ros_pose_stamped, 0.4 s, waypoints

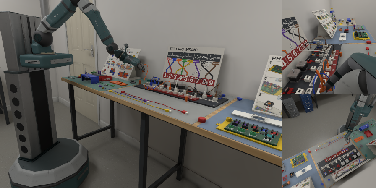R 696 137 139, 42 61 -68, 81 -59 -3, 0, tips 15 38 125, 15 60 127, 7 45 63. Base. Camera 977 -978 297, -24 93 -27, 97 26 3
pose: {position: {x: 0.6964, y: 0.1368, z: 0.1389}, orientation: {x: -0.819, y: -0.409, z: -0.352, w: 0.194}}
gripper: {position: 0.0000}
thumb: {thumb_x: 0.0147, thumb_y: 0.0378, thumb_z: 0.1247}
index: {index_x: 0.0153, index_y: 0.0601, index_z: 0.1268}
middle: {middle_x: 0.0065, middle_y: 0.0450, middle_z: 0.0633}
base: {forward: 0.0000, left: 0.0000, turn_left: 0.000}

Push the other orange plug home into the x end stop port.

pose: {position: {x: 0.7758, y: 0.1635, z: 0.1316}, orientation: {x: -0.816, y: -0.416, z: -0.349, w: 0.197}}
thumb: {thumb_x: 0.0167, thumb_y: 0.0478, thumb_z: 0.1217}
index: {index_x: 0.0173, index_y: 0.0481, index_z: 0.1228}
middle: {middle_x: 0.0065, middle_y: 0.0451, middle_z: 0.0635}
